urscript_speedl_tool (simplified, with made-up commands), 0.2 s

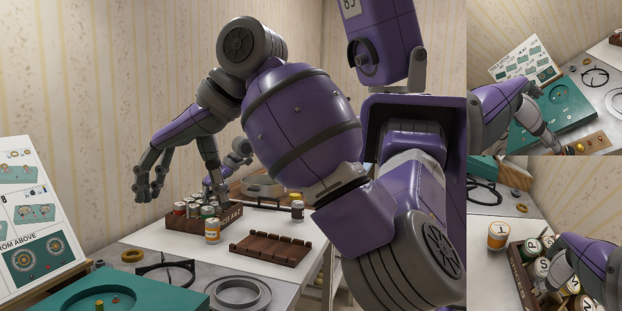R -65 376 1169, 1 100 -1, -98 0 -22, 26, tips 15 18 124, 16 73 125, 7 45 63, -10 43 56. L -69 146 499, 0 100 0, 93 0 -36, 96, tips 15 12 123, 21 -106 124, 4 -106 125, -13 -107 122. Base. Camera 1292, 0 17 98, 100 1 0

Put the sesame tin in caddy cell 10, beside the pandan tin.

right: speedl(in_tool([0.000, 0.000, 0.000, 0.00, 0.00, 0.00]), a=5)
right: rq_move(186)
right: set_thumb([-0.005, -0.076, 0.010])
right: set_index([-0.012, 0.069, 0.011])
right: set_middle([0.000, 0.000, 0.000])
right: set_ring([0.000, 0.000, 0.000])
left: speedl(in_tool([0.000, 0.000, 0.000, 0.00, 0.00, 0.00]), a=5)
left: rq_move(0)
left: set_thumb([0.000, 0.000, 0.000])
left: set_index([0.000, 0.000, 0.000])
left: set_middle([0.000, 0.000, 0.000])
left: set_ring([0.000, 0.000, 0.000])
set_base([0.000, 0.000, 0.00])
